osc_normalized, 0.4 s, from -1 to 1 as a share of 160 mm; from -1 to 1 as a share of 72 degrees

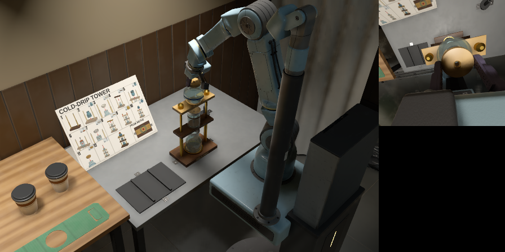R 499 21 392, 33 0 -94, -1 -100 0, 54. Base. Camera -513 946 1285, 57 -52 -63, -67 -74 0

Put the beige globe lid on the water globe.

[0.000, 0.000, 0.000, -0.002, 0.000, 0.000, -0.98, 0.000, 0.000, 0.000]
